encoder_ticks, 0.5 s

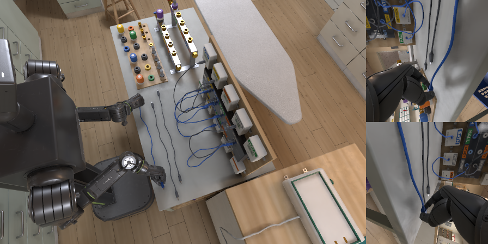R joints -25 1 -28 116 -65 -72 12, 332 -188 28, 4 -74 -67, 100 6 0, 2, tips 13 30 103, 13 50 105, 6 37 53, -8 36 47, -18 35 43. L joints -27 8 -16 123 -53 -69 8, 332 276 38, 1 74 -67, -100 3 1, 2, tips 13 -29 103, 14 -50 105, 6 -38 53, -8 -35 48, -18 -35 43. Torso joints 845. Base. Camera 381 -347 1046, 13 38 -92, 95 -31 0
1765,2056,1734,3371,1309,1229,2183,2,13,30,103,13,50,105,6,37,53,-8,36,47,-18,35,43,1736,2143,1865,3450,1447,1263,2136,2,13,-29,103,14,-50,105,6,-38,53,-8,-35,48,-18,-35,43,845,0,0,2048

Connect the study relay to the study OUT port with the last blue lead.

1750,2208,1742,3565,1538,1292,1960,0,14,39,100,15,42,102,6,37,53,-8,35,48,-18,35,43,1729,2199,1731,3603,1509,1261,1953,0,14,-43,99,16,-37,99,5,-38,52,-9,-36,47,-18,-34,43,846,0,0,2048
